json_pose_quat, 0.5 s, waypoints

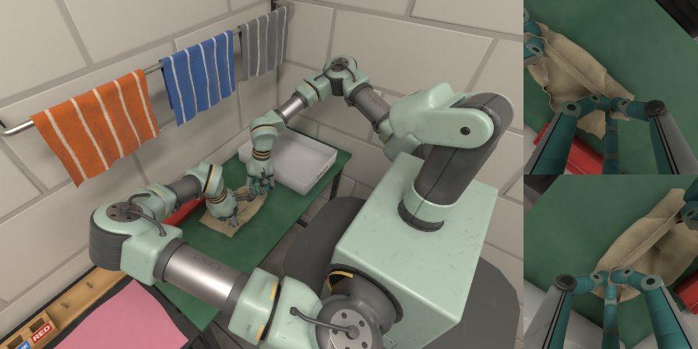R 476 -116 882, 0 18 -98, 95 31 5, 2, tips 0 -10 143, 9 3 143, -7 4 143. L 473 24 883, 0 -22 -98, -94 33 -8, 1, tips 0 9 143, 7 -3 142, -8 -3 142. Base. Camera 49 362 1625, 45 -53 -72, -78 -62 -3
{"right": {"position": [0.476, -0.116, 0.882], "rotation": [0.052, -0.584, -0.807, -0.071], "gripper": 0.002, "thumb": [0.000, -0.010, 0.143], "index": [0.009, 0.003, 0.143], "middle": [-0.007, 0.004, 0.143]}, "left": {"position": [0.473, 0.024, 0.883], "rotation": [0.064, 0.570, -0.814, 0.091], "gripper": 0.001, "thumb": [0.000, 0.009, 0.143], "index": [0.007, -0.003, 0.142], "middle": [-0.008, -0.003, 0.142]}, "base": [0.000, 0.000, 0.000]}

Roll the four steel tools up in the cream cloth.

{"right": {"position": [0.496, -0.116, 0.866], "rotation": [0.052, -0.585, -0.807, -0.071], "gripper": 0.026, "thumb": [0.000, 0.013, 0.127], "index": [-0.022, -0.013, 0.116], "middle": [0.022, -0.013, 0.116]}, "left": {"position": [0.492, 0.025, 0.868], "rotation": [0.063, 0.570, -0.814, 0.092], "gripper": 0.025, "thumb": [0.000, -0.013, 0.127], "index": [-0.021, 0.013, 0.117], "middle": [0.021, 0.013, 0.116]}}
